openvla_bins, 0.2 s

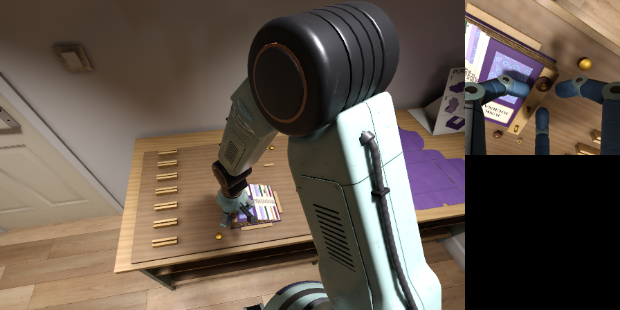R -1 190 722, 0 62 78, -99 10 -8, 35, tips 0 -25 133, 22 13 132, -22 12 133. Base. Head -9 52. Camera 764, 0 -62 -78

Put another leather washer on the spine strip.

123 101 140 128 137 137 63 128 128 128 128 128 128 128 128 128 128 128 128 128 128
